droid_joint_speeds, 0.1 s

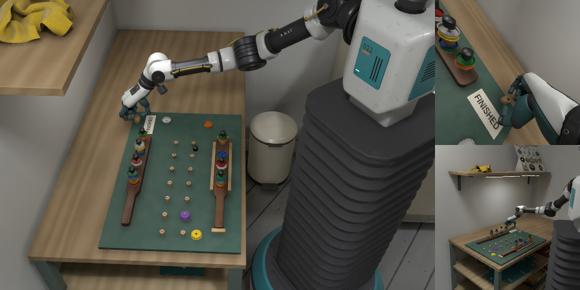R joints 22 42 53 50 -48 -20, 478 -602 30, 0 -1 -100, 99 -16 0, 18, tips 17 24 106, 17 69 107, 6 44 74, -10 40 66, -21 39 59. Torso joints 441. Base. Camera 837 521 1048, -37 -60 -71, -85 53 0

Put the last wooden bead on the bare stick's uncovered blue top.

[0.06, -0.02, -0.14, 0.03, 0.05, -0.11, 0.83, -0.010, -0.046, 0.010, -0.012, 0.027, 0.010, 0.000, 0.000, 0.030, 0.000, -0.010, 0.030, 0.000, -0.010, 0.020, 0.000, 0.000, 0.000, 0.00]
